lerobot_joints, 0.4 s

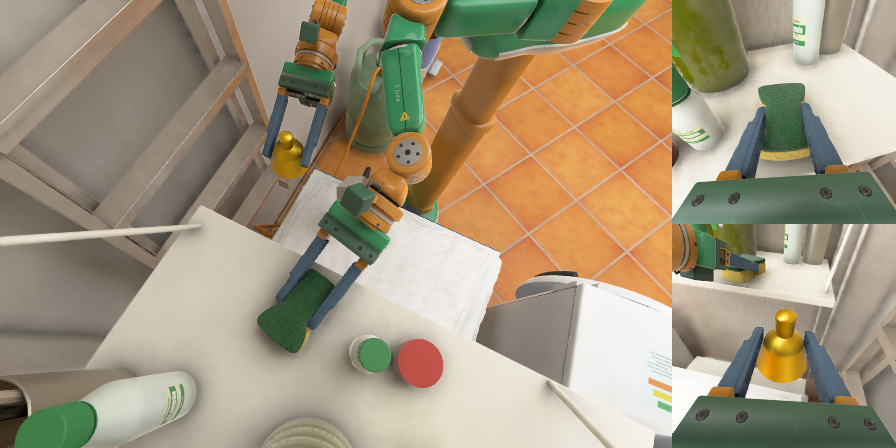R joints 59 -3 -64 73 -145 32 18, 490 201 405, 55 78 -30, 81 -58 -2, 51. L joints 93 -19 103 94 159 42 -83, 535 433 422, 78 50 -38, 54 -84 1, 41. Torso joints 945. Camera 515 491 849, -13 -33 -94, -95 32 2
{"right_j1.pos": 58.8, "right_j2.pos": -2.8, "right_j3.pos": -64.2, "right_j4.pos": 72.8, "right_j5.pos": -144.8, "right_j6.pos": 31.5, "right_j7.pos": 17.7, "right_grip.pos": 63, "left_j1.pos": 92.6, "left_j2.pos": -18.8, "left_j3.pos": 103.3, "left_j4.pos": 94.3, "left_j5.pos": 159.3, "left_j6.pos": 41.6, "left_j7.pos": -83.4, "left_grip.pos": 51, "t1.pos": 945.0}

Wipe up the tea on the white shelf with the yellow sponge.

{"right_j1.pos": 58.6, "right_j2.pos": -2.6, "right_j3.pos": -64.0, "right_j4.pos": 73.6, "right_j5.pos": -145.5, "right_j6.pos": 32.1, "right_j7.pos": 18.2, "right_grip.pos": 51, "left_j1.pos": 92.5, "left_j2.pos": -23.4, "left_j3.pos": 103.4, "left_j4.pos": 106.1, "left_j5.pos": 162.8, "left_j6.pos": 48.7, "left_j7.pos": -86.7, "left_grip.pos": 49, "t1.pos": 944.8}
